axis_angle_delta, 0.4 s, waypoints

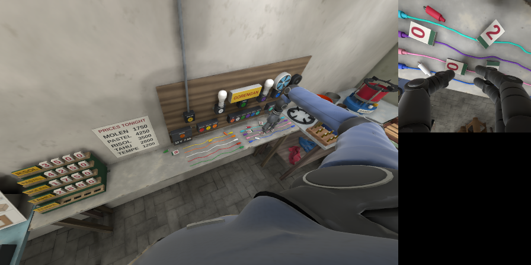R 634 -843 51, 0 1 -100, 22 -98 -1, 43, tips 0 -33 176, 15 32 178, -15 32 178. Base. Head -21 49. Camera 128 -40 884, 61 -23 -76, -36 -93 -1

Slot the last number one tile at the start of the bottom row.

position: 0.0 0.0 0.0; gripper: 4.2; index: 0.0 0.0 0.0; middle: 0.0 0.0 0.0
base: 0.1 -4.3 -0.1
